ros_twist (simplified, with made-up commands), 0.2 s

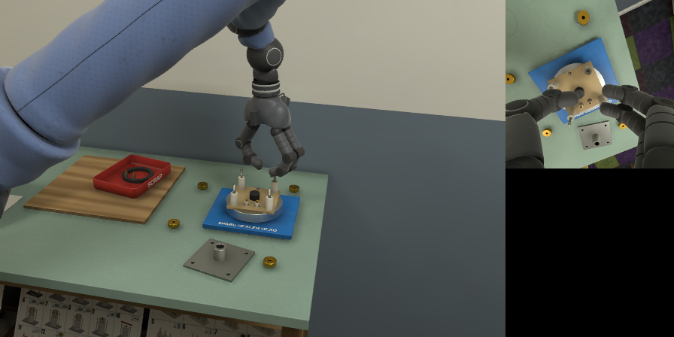R 429 -743 116, -4 -6 -100, -75 -66 7, 32, tips 0 -28 159, 15 27 160, -15 27 160. Base. Camera -599 -509 620, 89 -17 -43, -17 -98 4

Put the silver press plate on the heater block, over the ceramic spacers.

twist: {linear: {x: -0.180, y: 0.134, z: 0.010}, angular: {x: 0.02, y: 0.02, z: 0.21}}
gripper: {position: 0.032}
thumb: {thumb_x: 0.000, thumb_y: 0.000, thumb_z: 0.000}
index: {index_x: 0.000, index_y: 0.000, index_z: 0.000}
middle: {middle_x: 0.000, middle_y: 0.000, middle_z: 0.000}
cmd_vel: {linear: {x: 0.000, y: 0.000}, angular: {z: 0.00}}
